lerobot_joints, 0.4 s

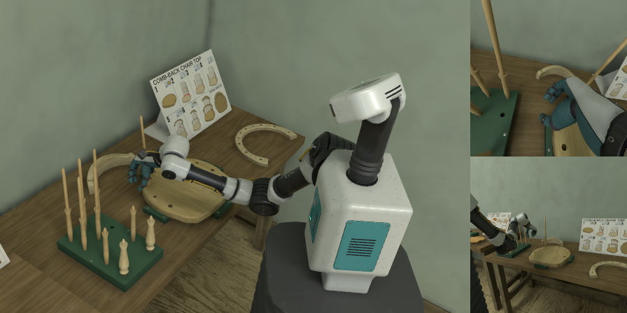R joints 21 24 92 4 -75 57, 557 -418 156, 24 20 -95, 62 -78 -1, 31, tips 15 24 124, 24 70 125, 6 70 125, -10 40 66, -22 39 59. Torso joints 348. Base. Camera 348 838 1244, -6 -80 -60, -99 -1 12
{"j1.pos": 20.7, "j2.pos": 23.6, "j3.pos": 91.7, "j4.pos": 4.4, "j5.pos": -74.5, "j6.pos": 57.4, "grip.pos": 33, "thumb_x.pos": 14.7, "thumb_y.pos": 23.9, "thumb_z.pos": 124.5, "index_x.pos": 23.7, "index_y.pos": 70.1, "index_z.pos": 125.5, "middle_x.pos": 6.4, "middle_y.pos": 70.3, "middle_z.pos": 125.0, "ring_x.pos": -10.2, "ring_y.pos": 40.4, "ring_z.pos": 65.6, "little_x.pos": -21.6, "little_y.pos": 39.3, "little_z.pos": 59.4, "t1.pos": 347.9, "forward.pos": 0.0, "left.pos": 0.0, "turn_left.pos": 0.0}

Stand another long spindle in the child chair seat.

{"j1.pos": 26.1, "j2.pos": 7.7, "j3.pos": 84.2, "j4.pos": -11.2, "j5.pos": -69.0, "j6.pos": 57.8, "grip.pos": 33, "thumb_x.pos": 14.7, "thumb_y.pos": 23.3, "thumb_z.pos": 124.5, "index_x.pos": 23.9, "index_y.pos": 70.8, "index_z.pos": 125.4, "middle_x.pos": 6.5, "middle_y.pos": 70.3, "middle_z.pos": 125.0, "ring_x.pos": -10.3, "ring_y.pos": 40.2, "ring_z.pos": 65.3, "little_x.pos": -20.9, "little_y.pos": 39.5, "little_z.pos": 58.9, "t1.pos": 347.9, "forward.pos": 0.0, "left.pos": 0.0, "turn_left.pos": 0.0}
